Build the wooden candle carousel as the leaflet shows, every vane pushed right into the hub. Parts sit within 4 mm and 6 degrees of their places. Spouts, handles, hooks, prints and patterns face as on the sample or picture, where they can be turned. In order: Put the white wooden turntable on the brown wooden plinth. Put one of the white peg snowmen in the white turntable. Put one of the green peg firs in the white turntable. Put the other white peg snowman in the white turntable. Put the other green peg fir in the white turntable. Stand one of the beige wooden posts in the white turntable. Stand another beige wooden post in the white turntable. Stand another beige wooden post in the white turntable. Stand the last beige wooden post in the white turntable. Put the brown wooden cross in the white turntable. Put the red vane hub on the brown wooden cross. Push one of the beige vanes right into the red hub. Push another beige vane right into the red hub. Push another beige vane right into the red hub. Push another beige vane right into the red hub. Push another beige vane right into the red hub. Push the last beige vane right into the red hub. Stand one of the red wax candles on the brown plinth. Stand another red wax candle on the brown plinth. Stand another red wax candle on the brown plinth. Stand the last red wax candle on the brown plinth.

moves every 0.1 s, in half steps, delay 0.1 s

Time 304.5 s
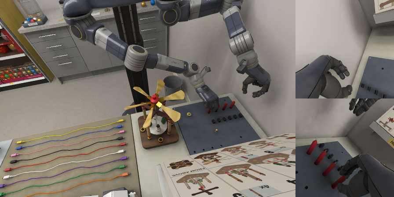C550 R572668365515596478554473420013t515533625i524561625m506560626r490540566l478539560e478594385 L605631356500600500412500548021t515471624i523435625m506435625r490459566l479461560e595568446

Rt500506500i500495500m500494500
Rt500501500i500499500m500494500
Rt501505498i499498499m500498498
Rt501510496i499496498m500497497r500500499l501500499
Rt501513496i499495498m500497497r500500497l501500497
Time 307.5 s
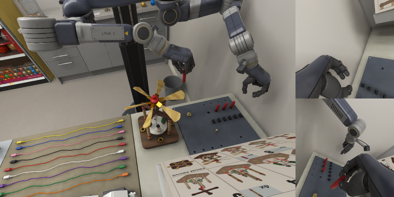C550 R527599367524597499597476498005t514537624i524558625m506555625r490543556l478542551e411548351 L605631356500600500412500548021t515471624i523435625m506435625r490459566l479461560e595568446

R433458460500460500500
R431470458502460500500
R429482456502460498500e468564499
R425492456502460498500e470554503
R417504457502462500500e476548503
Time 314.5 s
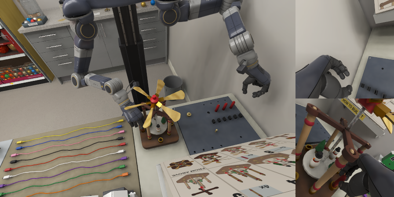C550 R477662340515598485560479423009t514535624i524561626m506557625r490543556l478542551e388638407 L605631356500600500412500548021t515471624i523435625m506435625r490459566l479461560e595568446

R498486502t500496500i500504500m501505500 L498500502498504500500t499500500
R496476502t500494500i500506500m500509500r500499502l500500503 L496502504498510500500
R490472500m500510500r500498506l500499504 L490508508496520498500
R480470499t501496500i499501500m499505500r500498505l501498506 L482516513494528496500m500499500
R456470497m499500500r500497505l501499503 L476522515492532496500
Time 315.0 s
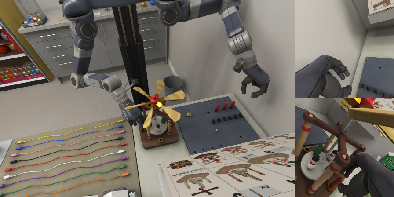C550 R475657340515598485560479423023t514530624i524567626m507567625r490541560l478541555e387637405 L603633357501600497420503560021t515471624i523435625m506436625r490459566l479461560e595570452

R430474500502500502500r500498503 L474524515492534496500e493512544
R412488515506502504500t500499500m500499500r500499503l500500502e437470530 L474522515492536496500
R403498527508506506500e432460550 L477522517494536496500
R401504531508508506500e428452558 L477524517492536498500
R399510531508506508500r500501501e430450556 L477526517492536498500
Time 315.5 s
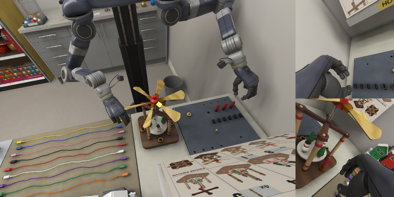C550 R455653343512599488558484420022t515528624i523565626m506566625r490539564l478540558e374630412 L598639360502600491441509580021t515471624i523435625m506435625r490459566l479461560e593572461

R399504527508504508500r500501501l500499501e424434550 L477524517492536496500
R399498525508504508500r500501501e428422548 L476524515492536496500
R403480525508506506500e440420548 L476526515494536498500
R411460523506506506500r500500501l501500501 L476526515494536498500
R425438518504504506500 L476526515492536496500
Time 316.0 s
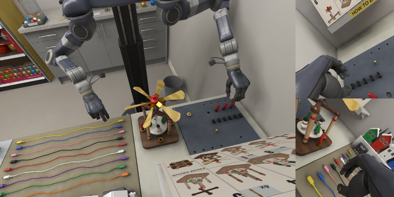C550 R428652351505600495555493417022t515528624i523565626m506566625r490540565l478539559e355612427 L591647364500599484472516595021t515471624i523435625m506435625r490459566l479461560e591570468

R440420516504502504500 L478524515492536496500
R452408514504502502500 L480524515494536498500
R460404511504502502500 L484520513494536498500
R464402509 L482520511494536498500e502468436
R466402509502500502500 L482524513494534498500e505504466
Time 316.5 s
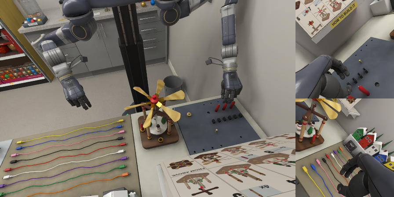C550 R414628354502600498553497415022t515528624i523565626m506566625r490540566l479539560e347593434 L586653367497597478506522597021t515471624i523435625m506435625r490459566l479461560e592550452

R470406511502502502500 L486522510494530498500e505516482
R476416511e492466494 L494518506496522498500e506522492
R482438507504502500500e497498484 L496520504498512500500e504524502
R488462502e499514476 L498522500e508528506
R494484500502500500500e500510486 L498514500
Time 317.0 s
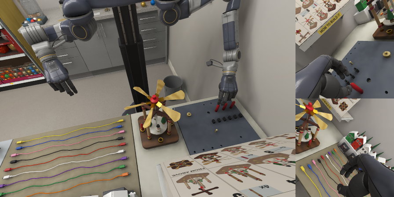C550 R407607356500600499552499415022t515528624i523565626m506566625r490540566l479539560e344582434 L584659368493597475526526593021t515471624i523435625m506435625r490459566l479461560e594553448

R496496500e500504494
Re500502496
hold
L500502502
L500510500
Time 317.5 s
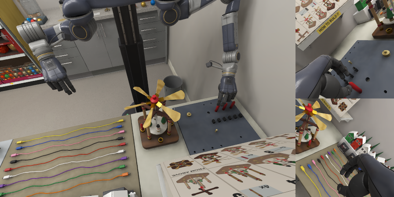C550 R407606356500600500552500415022t515528624i523565626m506566625r490540566l479539560e344584432 L584661368493597475526526593021t515471624i523435625m506435625r490459566l479461560e594556449

R500500502 L500520498e504526504
L500532498500502498500e504538512
L502538500e504548512
L502532502e502540512
L500524502
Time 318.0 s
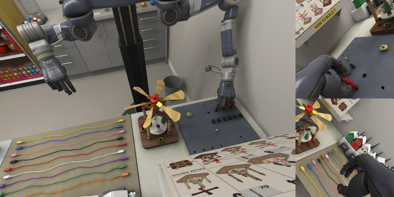C550 R407606356500600500552500415022t515528624i523565626m506566625r490540566l479539560e344584432 L584668367493597475527526593021t515471624i523435625m506435625r490459566l479461560e595564450

L498512502
L498502500
hold
Lt500496500i500504500m500504500
Lm500505500
Lt500496500i500505500m500505500
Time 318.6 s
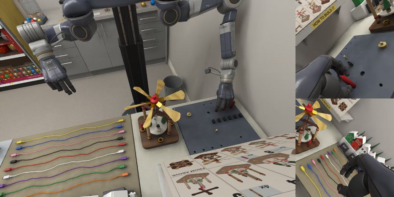C550 R407606356500600500552500415022t515528624i523565626m506566625r490540566l479539560e344584432 L584671367493597475527525593020t515471624i523435625m506435625r490459566l479461560e595568451

Lt500496500i500505500m500505500
Lt500496500i500505500m500505500
Lt500496500i500505500m500505500
Lt500501500i500500499m500505500
Lt501496499i500502499m500502499r500500499
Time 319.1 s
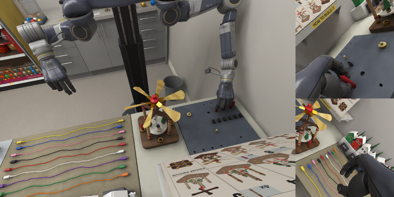C550 R407606356500600500552500415022t515528624i523565626m506566625r490540566l479539560e344584432 L584671367493597475527526593008t514466625i524442626m506443626r490459566l479461560e595568451

Lt501491497i499504499m500503498r500500497l500500498
Lt502487496i499505499m500503497l501500497
Lt501491497m500503498r500500497
Lt500491497i499505498m500504498r500500497l501499497
hold
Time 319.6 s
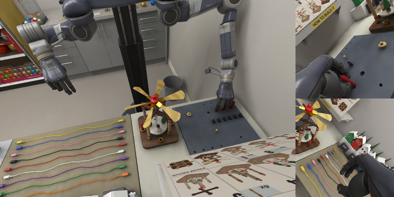C550 R407606356500600500552500415022t515528624i523565626m506566625r490540566l479539560e344584432 L584671368493597475527525593006t515464624i524443626m506444625r490459563l479461557e595568451

Lr500500497l500500498
Li499505498r500500497l500500498
Lt501490497l500500498
Lr500499497l500499498
Li499506498m500505498l500499498
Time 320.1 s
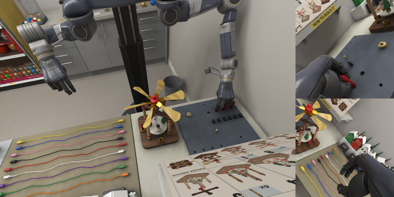C550 R407606356500600500552500415022t515528624i523565626m506566625r490540566l479539560e344584432 L584671368493597475527525593006t515464624i524443625m506444625r491459558l479460553e595568451

L500498500
Lt501489497r499499499l500499499
Lm499505498r499499499l500499499
hold
Lr500499499
L500492502
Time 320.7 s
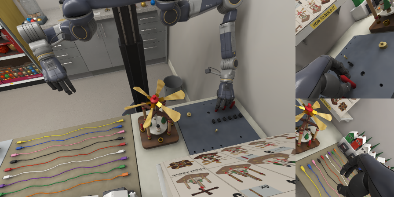C550 R407606356500600500552500415022t515528624i523565626m506566625r490540566l479539560e344584432 L584671367493597475527525593006t515464624i524443625m506444625r490458556l478458551e595568450

L500480502
L498468500498502500500
L494458498500508500500e498468498
L478454489500516500500t501488496e498466490
L453460474500528500500i499507498e499474476
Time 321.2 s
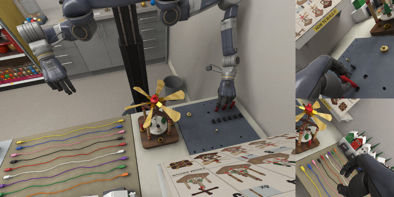C550 R407606356500600500552500415022t515528624i523565626m506566625r490540566l479539560e344584432 L583663367493597476531525592006t515464624i524443625m506444625r490457556l478458551e595560450

L433470458500536500500e501484454
L420480449500538500500m500506497e500488430
L416488447500538500500e497498422
L418490447500538500500e493502422
L416490447500538500500e489508418
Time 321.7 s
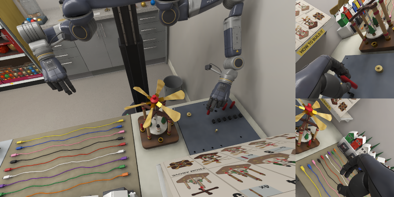C550 R407606356500600500552500415022t515528624i523565626m506566625r490540566l479539560e344584432 L564657354485597480559525577005t515464624i524444625m506444625r490457556l478458551e594558432

L414492443500536500500e485512418
L416496437500534500500e477516411
L416498433500532500500e469518407
L418498427500528500500e463526409
L422500425500528500500e455528411
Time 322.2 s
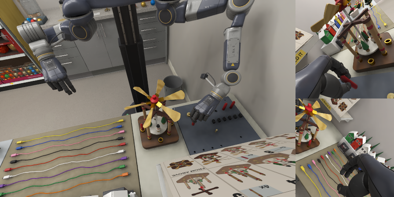C550 R407606356500600500552500415022t515528624i523565626m506566625r490540566l479539560e344584432 L543656339480597485579525556005t515464624i525444625m506444625r490457556l478458551e589561413

L424500430500530500500e451538418
L428500442500534500500e445538422
Re500500498 L437500456500536500500e440534428
L441498466498538500500e440538436
L445500476498538500500e442540450
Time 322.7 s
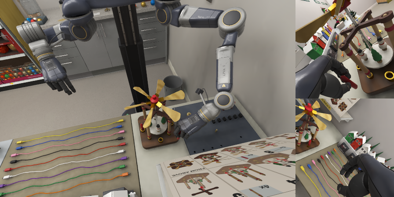C550 R407606356500600500552500415022t515528624i523565626m506566625r490540566l479539560e344584432 L522657321477597493592524529005t515464624i525444625m506444625r490457556l478458551e575570391

L450502486498538500500
L456502495500536500500
L460504503500536500500
L464506511500532500500
L471508521500522500500
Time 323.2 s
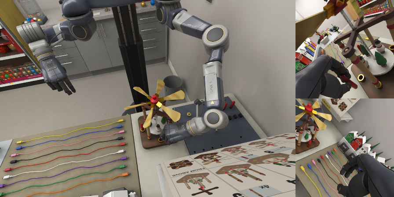C550 R406606356500600500552500415022t515528624i523565626m506566625r490540566l479539560e344584432 L508658318476597502597525492005t515464624i525444625m506444625r490457556l478458551e556580377

L477506525500512500500
L479506525
L485506519
L494502510
hold
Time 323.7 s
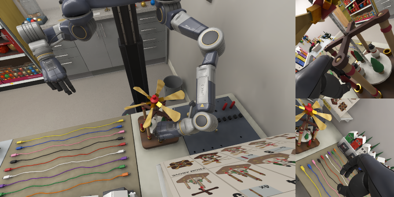C550 R406606356500600500552500415022t515528624i523565626m506566625r490540566l479539560e344584432 L502660323476597504596524484005t515464624i525444625m506444625r490457556l478458551e556579377

hold
hold
L500502502500502496500
L500504502498502494500
L500506502498500496500
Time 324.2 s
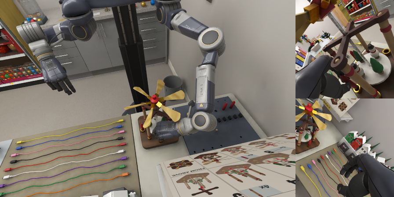C550 R406606356500600500552500415022t515528624i523565626m506566625r490540566l479539560e344584432 L502660323478598504596522483005t515464624i525444625m506444625r490457556l478458551e556579377

L502506502
L500508502i498507498m500505498
L500508502
hold
hold
